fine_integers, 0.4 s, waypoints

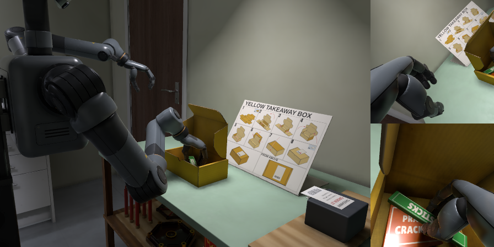R 573 -34 841, 6 9 -99, 88 -47 1, 21, tips 17 24 123, 25 62 125, 6 62 124, -14 61 121. L 514 270 1117, 19 -9 -98, -91 37 -20, 40, tips 17 -19 124, 26 -75 125, 6 -75 124, -15 -75 121. Base. Camera -109 -876 1261, 58 78 -23, 80 -60 2
57341,-3381,84106,-26540,-15890,-1482,2124,1720,2392,12322,2484,6177,12471,560,6154,12449,-1385,6125,12076,51356,26973,111690,-16813,25117,-2663,3977,1704,-1857,12375,2608,-7486,12480,560,-7483,12445,-1513,-7536,12104,0,0,0

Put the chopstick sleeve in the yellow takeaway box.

57336,-3395,84136,-26540,-15890,-1482,2777,1709,2061,12340,2493,6578,12491,560,6535,12481,-1390,6473,12077,51360,26957,111694,-16812,25117,-2662,3985,1702,-1799,12373,2596,-7505,12483,560,-7494,12422,-1490,-7573,12128,-5,-3,1
